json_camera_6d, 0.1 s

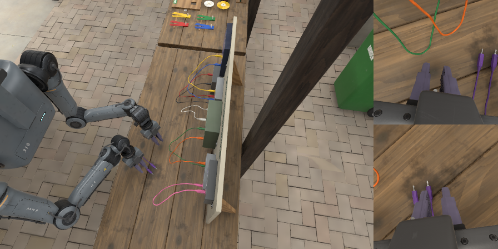R -233 232 1184, 39 69 61, -64 68 -36, 21. L -157 93 1258, 39 68 61, -63 69 -37, 20. Base. Camera 1242, 0 -48 -88
{"right": {"position": [-0.233, 0.232, 1.184], "rotation": [0.665, 0.247, -0.704, -0.637, 0.679, -0.364], "gripper": 0.021}, "left": {"position": [-0.157, 0.093, 1.258], "rotation": [0.674, 0.240, -0.698, -0.626, 0.688, -0.367], "gripper": 0.020}, "base": [0.000, 0.000, 0.000]}

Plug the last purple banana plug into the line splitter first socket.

{"right": {"position": [-0.233, 0.234, 1.183], "rotation": [0.661, 0.251, -0.707, -0.644, 0.674, -0.362], "gripper": 0.021}, "left": {"position": [-0.158, 0.095, 1.258], "rotation": [0.674, 0.239, -0.699, -0.626, 0.687, -0.369], "gripper": 0.020}, "base": [0.000, 0.029, 0.000]}
